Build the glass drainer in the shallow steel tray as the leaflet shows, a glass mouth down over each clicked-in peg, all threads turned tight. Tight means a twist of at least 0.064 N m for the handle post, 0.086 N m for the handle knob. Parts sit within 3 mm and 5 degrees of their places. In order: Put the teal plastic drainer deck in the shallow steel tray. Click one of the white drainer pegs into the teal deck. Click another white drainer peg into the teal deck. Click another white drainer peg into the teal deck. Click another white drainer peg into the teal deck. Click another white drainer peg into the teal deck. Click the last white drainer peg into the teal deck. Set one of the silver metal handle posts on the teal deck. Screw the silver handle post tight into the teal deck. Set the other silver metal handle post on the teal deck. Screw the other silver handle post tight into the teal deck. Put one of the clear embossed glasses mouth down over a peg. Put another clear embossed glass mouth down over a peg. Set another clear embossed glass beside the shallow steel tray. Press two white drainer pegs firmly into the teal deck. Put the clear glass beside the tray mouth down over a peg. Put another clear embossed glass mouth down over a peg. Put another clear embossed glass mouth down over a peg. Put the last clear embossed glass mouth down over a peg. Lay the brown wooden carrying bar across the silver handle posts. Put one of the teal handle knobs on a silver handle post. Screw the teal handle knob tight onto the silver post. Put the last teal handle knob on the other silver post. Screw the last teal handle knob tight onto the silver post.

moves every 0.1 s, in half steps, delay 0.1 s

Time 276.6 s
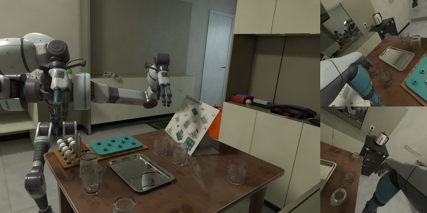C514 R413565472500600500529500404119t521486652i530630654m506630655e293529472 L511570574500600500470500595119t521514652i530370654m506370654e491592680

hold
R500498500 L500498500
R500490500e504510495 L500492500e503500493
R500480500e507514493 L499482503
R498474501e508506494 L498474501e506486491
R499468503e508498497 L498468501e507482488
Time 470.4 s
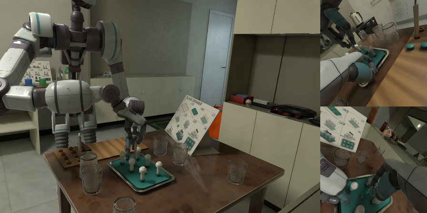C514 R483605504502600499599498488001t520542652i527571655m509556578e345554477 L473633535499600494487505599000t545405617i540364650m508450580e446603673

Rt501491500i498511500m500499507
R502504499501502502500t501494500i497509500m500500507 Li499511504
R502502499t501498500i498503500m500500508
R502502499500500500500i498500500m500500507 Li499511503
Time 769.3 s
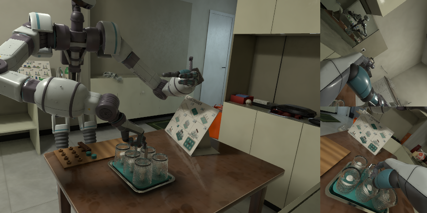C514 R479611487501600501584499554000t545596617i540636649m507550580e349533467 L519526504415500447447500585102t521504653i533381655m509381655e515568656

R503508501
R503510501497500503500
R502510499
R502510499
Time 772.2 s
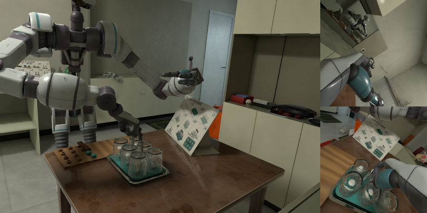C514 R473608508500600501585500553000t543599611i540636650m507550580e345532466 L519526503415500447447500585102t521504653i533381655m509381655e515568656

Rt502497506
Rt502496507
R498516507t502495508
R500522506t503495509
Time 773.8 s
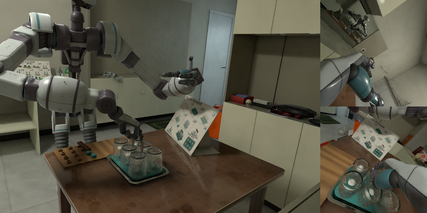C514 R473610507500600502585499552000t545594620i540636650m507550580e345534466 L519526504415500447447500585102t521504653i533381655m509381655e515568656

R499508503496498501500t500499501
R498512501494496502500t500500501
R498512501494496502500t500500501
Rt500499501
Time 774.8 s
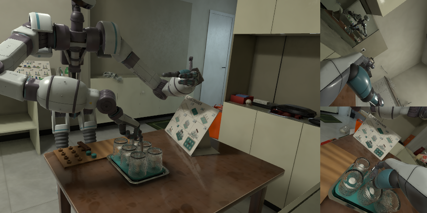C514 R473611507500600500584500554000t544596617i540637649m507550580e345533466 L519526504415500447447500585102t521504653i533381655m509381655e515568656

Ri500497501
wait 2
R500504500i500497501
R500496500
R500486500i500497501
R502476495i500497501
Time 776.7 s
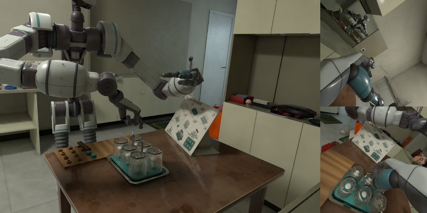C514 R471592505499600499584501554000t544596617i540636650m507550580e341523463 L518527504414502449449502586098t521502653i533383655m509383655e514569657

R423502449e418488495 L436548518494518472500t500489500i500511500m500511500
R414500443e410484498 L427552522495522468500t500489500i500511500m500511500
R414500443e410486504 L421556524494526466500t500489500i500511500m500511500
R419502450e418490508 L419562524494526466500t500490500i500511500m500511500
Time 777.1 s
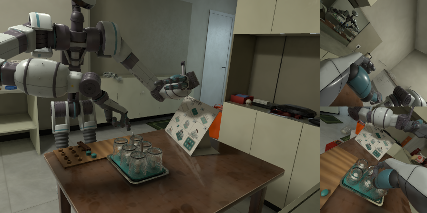C514 R454592494500600499584501554000t544596617i540636650m507550580e322521463 L504538509410518460463515592072t522489653i533397655m509396655e510573658

R431500456e431490508 L419560524494526466500t500490500i500511500m500511500
R450500467e451492507 L420562526496526463500t500491500i500511500m500511500
R469500479 L419560524496526463500t500491500i500505500m500506500
R486500490 L419558524494526466500t500501500i500501500m500501500
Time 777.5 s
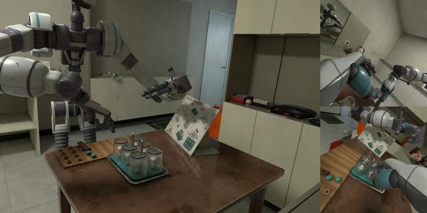C514 R441592486500600499584501554000t544596617i540636650m507550580e310519465 L486552516412540475485526595046t521477653i533411655m509410655e507575660

L418560527494526466500t500495499i500504499m500504499
L418560527496526463500t500500499i500502500m500502500
L418560525496526463500t500496500
L416560526494526466500t500493499i500503500m500503499
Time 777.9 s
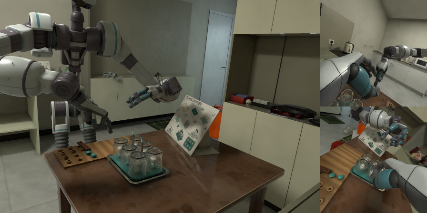C514 R440592485499600499584501554000t544596617i540636650m507550580e309519465 L469566522422562488511531594040t521473653i533413654m509413655e507575661

L416560526494526466500t500500501i501500500m501500500
L416560527494524466500t500500501i500500499
L416560527494524466500i500498500
L414560528494526466500m500499500
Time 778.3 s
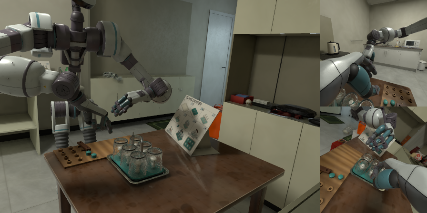C514 R440593485499600499584501554000t544596617i540636650m507550580e309519465 L452580528439579497535530589038t521472654i534414654m509413655e506576661

L414558526494526464500
L414560526494524464500
L414562528494524466500
L415562530494524466500
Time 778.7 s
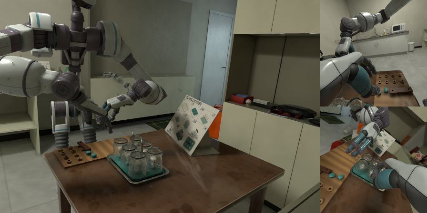C514 R440593485499600499584501554000t544596617i540636650m507550580e309519465 L434594535462592502558522579038t521472654i534413654m509413655e504579657

L415560530494524466500
L413560529494524466500
L414560528494524466500
L432552524494520472500
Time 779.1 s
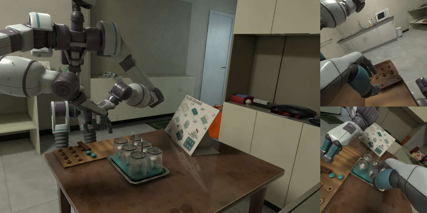C514 R440593485499600499584501554000t544596617i540636650m507550580e310519465 L417607541487599502575508566038t521472654i534413654m509413655e497586651

L451544517497516480500
R500500500 L472540512499510490500e474518499
L489538506499502496500e482512510
L499524503e493504511
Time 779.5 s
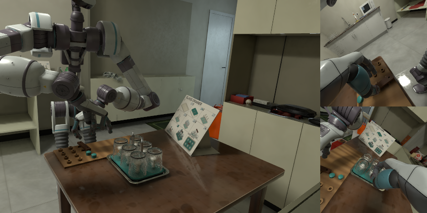C514 R439593485499600499584501554000t544596617i540636650m507550580e309519465 L409617545500600500581500558038t521472654i534413654m509413655e491590650

L500508500
hold
hold
hold
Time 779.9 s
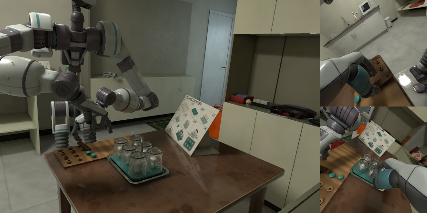C514 R440593485499600499584501554000t544596617i540636650m507550580e309519465 L409619545500600500581500559038t521472654i534413654m509413655e491590650

hold
L496514499500494500500
L493528498500488500500
L494536500500488500500
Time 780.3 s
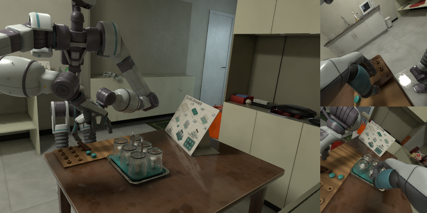C514 R440593485499600499584501554000t544596617i540636650m507550580e309520465 L408621544500600500579500561038t521472654i534413654m509413655e489591652

L496538501
L498540501500498500500
L500534500
L501520502
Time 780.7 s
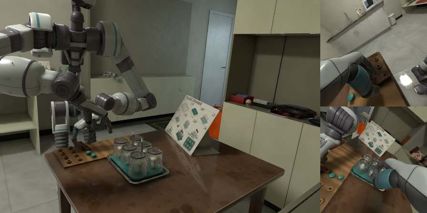C514 R440593485499600499584501554000t544596617i540636650m507550580e309519465 L407629544500600500576500565038t521472654i534413654m509413655e487592655

hold
hold
L500500500t500496499i500501500m500502500
Lt500493499i500505500m500505500
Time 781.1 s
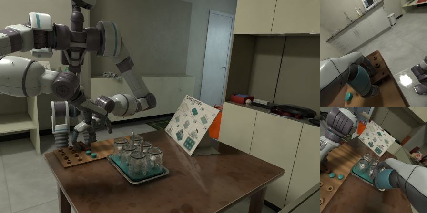C514 R439593485499600499584501554000t544596617i540636650m507550580e309519465 L407631545500600500576500565038t521471654i534413654m509413654e487592656

Lt500490500i500508500m500509500
Lt500489500i500510500m500511500
Lt500490500i500511500m500512500
Lt500499499i500501499m499501499
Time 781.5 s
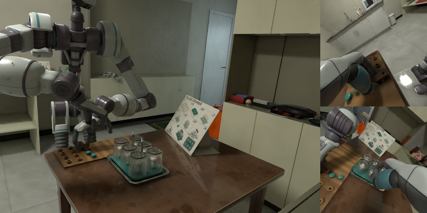C514 R439593485499600499584501554000t544596617i540636650m507550580e309519465 L407630544500600500576500565020t521462654i534421655m510422656e487592656

Lt501494498i499501499m499501498
Lt501488496i499503498m499503497
Lt501486496
Lt501486496i499508498m500507498
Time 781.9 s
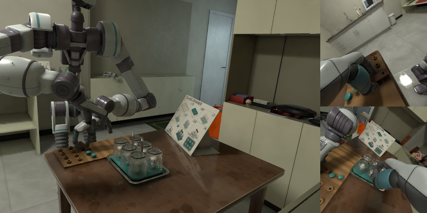C514 R440593485499600499584501554000t544596617i540636650m507550580e309519465 L407631545500600500576500565020t521461653i534421655m509421654e487592656

hold
hold
L499486498m499507497
L499472498
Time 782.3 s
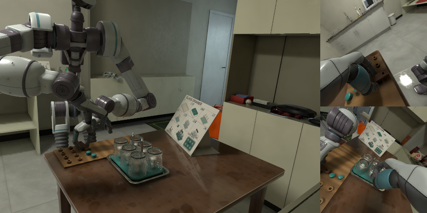C514 R440593485499600499584501554000t544596617i540636650m507550580e309520465 L407630544500600500576500565019t521461653i534421654m509422655e487592655

L500470500t501489497i499506499m499506498
L500476500t501490497m500505498
L500486500
hold
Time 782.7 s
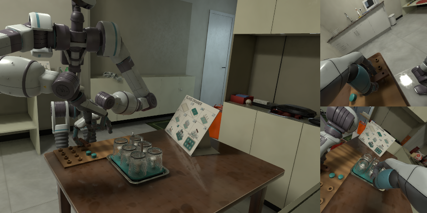C514 R440593485499600499584501554000t544596617i540636650m507550580e309519465 L407624544500600500576500565019t521462653i533421655m509422654e488592654

hold
L500500500
Le522488490
Le545472478
L501498497t501488497i499506498e558464471
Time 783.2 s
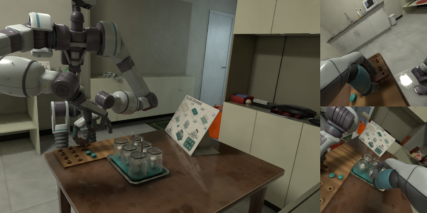C514 R439592485499600499584501554000t544596617i540636650m507550580e309519465 L407624544500600500576500565019t521462653i533422655m509422654e492589651

Lt501489497i499505498e557464469
Le554464468
L499500498e553462469
Lt501488497i500506498e549460466
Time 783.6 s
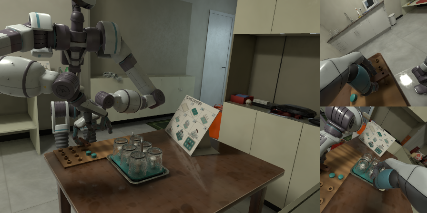C514 R440593485499600499584501554000t544596617i540636650m507550580e309519465 L407624544500600500576500565019t521462653i533421654m509422654e504582644

Lt501489497e547460466
L500500500t501488497m499506498e544462468
Lt501489498i499505499m499505499e541462466
L501498497e539460465
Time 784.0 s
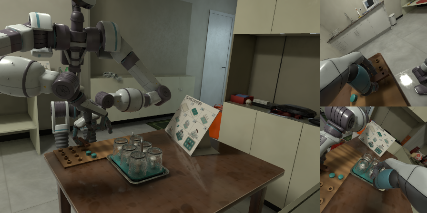C514 R440593485499600499584501554000t544596617i540636650m507550580e309519465 L407625544500600500576500565019t521462653i534422654m509422654e513573636

L499498498t502488497m500505498e536460464
L499498498498500501500t501489497e535460462
Le533460463
Li499507498e529460462
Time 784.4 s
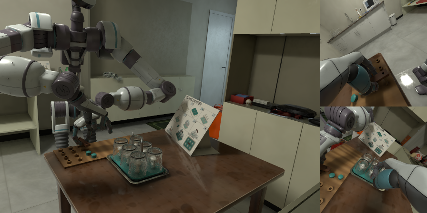C514 R439593485499600499584501554000t544596617i540636650m507550580e309520465 L407625544500600500576500565019t521461653i534421655m509422655e520565628

L499498498t501490497i499506498e526458461
Le524458460
L499498498e524458460
Lt501488497e521458458
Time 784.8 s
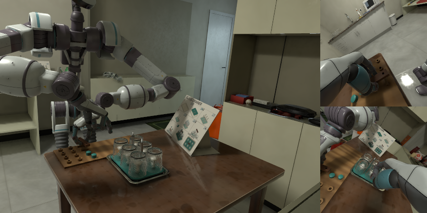C514 R440593485499600499584501554000t544596617i540636650m507550580e309519465 L407624544500600500576500565019t521462653i534422654m509422654e525556620

Lt501489497e521458458
Le519458457
L497498499501500502500e516458456
Le513460459
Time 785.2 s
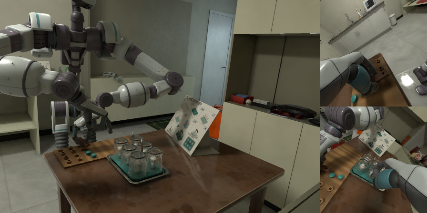C514 R440593485499600499584501554000t544596617i540636650m507550580e309519465 L407624544500600500576500565019t521462653i534422654m509422654e529548611

hold
Le503490490
hold
hold
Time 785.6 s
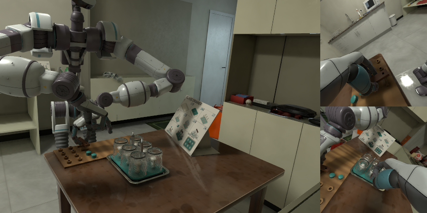C514 R440593485499600499584501554000t544596617i540636650m507550580e309519465 L407624544500600500576500565019t521462653i534422654m509422654e530544608

hold
R478500486 L520484491
R456500471 L540468482
R439500460 L556452474500502500500
R433502460e441486514 L566446470500504500500e536412506
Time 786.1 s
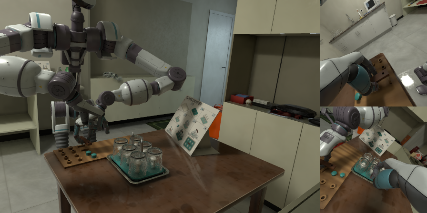C514 R434592481499600499584501554000t544596617i540636650m507550580e302519467 L413620542500600500577500564019t521461653i534422654m509422654e534536609

R445500464 L575442467500504500500e535402509
R463500475 L579442466t502487496i499507498m499506497e532402512
R481502488 L581442465502504499500t502485496m499507497e527408516
L583444464i499508498e523412517
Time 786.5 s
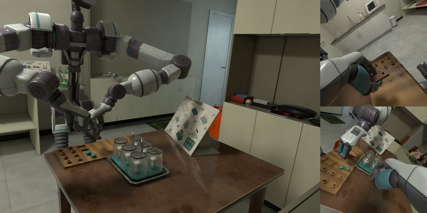C514 R423593475500600499584501554000t544596617i540636650m507550580e294517469 L429608535500600499578500562019t521461653i533422654m509422654e541516612

L583446464500504500500e517418519
R501502502 L583452464
L586452461502504499500
L588456462502504499500
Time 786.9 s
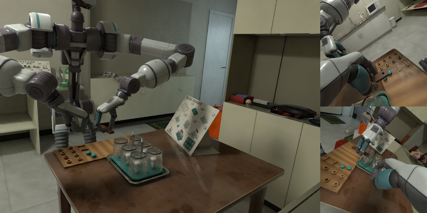C514 R423593475499600499584501554000t544596617i540636650m507550580e294517469 L446597527500600499580501560019t521461653i534422654m509422654e544501617

L588466462502504499500
L590474462502504499500
L594478460500504500500e502488516
L593482463500504500500e501492510
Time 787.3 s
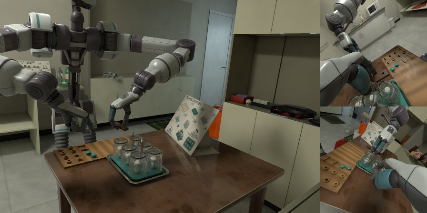C514 R423593475499600499584501554000t544596617i540636650m507550580e294517469 L466590518500600500582500558019t521461653i534422654m509422654e545497622

L583488464e501500502
L568500472502502499500e499508498
L544512480e498508494
L521526493e497510492
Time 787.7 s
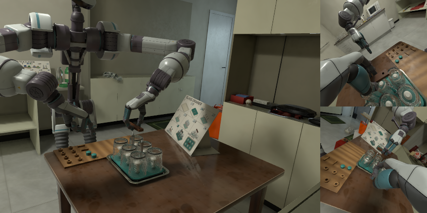C514 R423592475499600499584501554000t544596617i540636650m507550580e294516469 L482588511499600500583500556019t521461653i534422654m509422654e544498622

L504526501
L502508499499500498500t501490498i499506499m500504499
hold
L498500501i499506498
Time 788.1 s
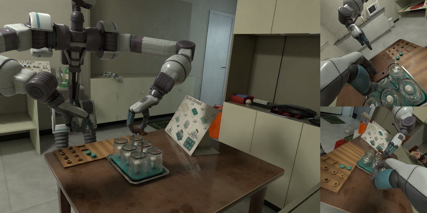C514 R423593475499600499584501554000t544596617i540636650m507550580e294516469 L484591511500600500583500556019t521462653i533422655m509422654e544499621

Lt501489497
hold
L500502500
L499506503
